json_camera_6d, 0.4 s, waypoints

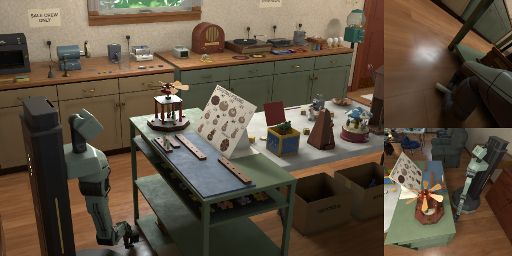R -401 768 2775, -1 93 38, 34 -35 87, 1, tips 22 40 128, 25 68 130, 8 54 77, -14 51 69. Base. Camera 1772, 1 -92 -38
{"arm": {"position": [-0.401, 0.768, 2.775], "rotation": [-0.942, -0.137, 0.306, 0.335, -0.351, 0.874], "gripper": 0.001, "thumb": [0.022, 0.040, 0.128], "index": [0.025, 0.068, 0.130], "middle": [0.008, 0.054, 0.077], "ring": [-0.014, 0.051, 0.069]}, "base": [0.000, 0.000, 0.000]}

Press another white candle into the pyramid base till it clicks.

{"arm": {"position": [-0.401, 0.748, 2.766], "rotation": [-0.942, -0.137, 0.306, 0.335, -0.352, 0.874], "gripper": 0.000, "thumb": [0.023, 0.047, 0.126], "index": [0.026, 0.062, 0.127], "middle": [0.008, 0.054, 0.076], "ring": [-0.014, 0.051, 0.068]}, "base": [0.000, 0.000, -0.001]}
